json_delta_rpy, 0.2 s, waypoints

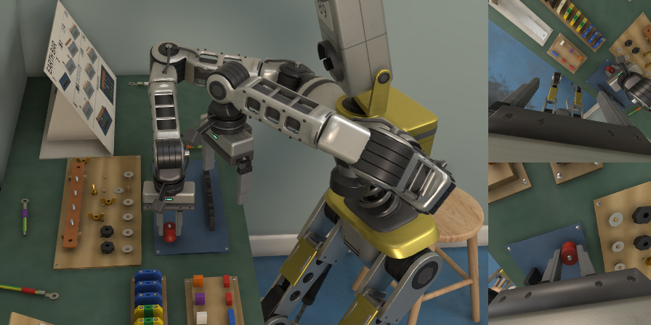R 411 -163 38, 0 -1 -100, 87 -50 1, 28. L 401 46 312, 0 0 -100, 0 -100 0, 110. Base. Camera 999 986 1152, -46 -67 -58, -84 54 4

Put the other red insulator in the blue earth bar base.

{"right": {"position": {"x": 0.0, "y": 0.0, "z": -6.0}, "rotation": {"roll": 0.0, "pitch": -0.1, "yaw": 0.0}, "grip": 0.22}, "left": {"position": {"x": -0.2, "y": 0.1, "z": -0.1}}}
